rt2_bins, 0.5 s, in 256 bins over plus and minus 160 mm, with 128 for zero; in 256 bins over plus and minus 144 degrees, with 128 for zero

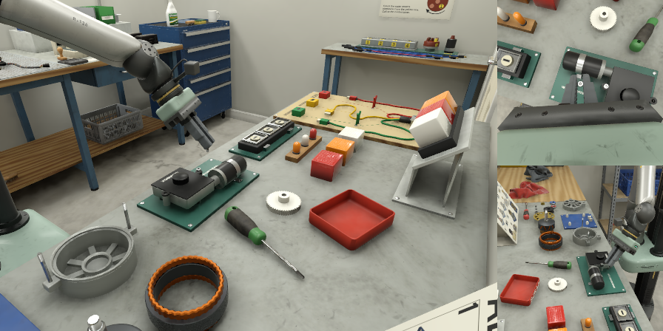R 315 468 99, 56 23 -79, 39 -92 1, 10. Base. Camera 784 -44 415, -50 72 -48, 82 57 0

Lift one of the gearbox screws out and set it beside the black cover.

0 125 154 82 128 128 128 255 128 128 128
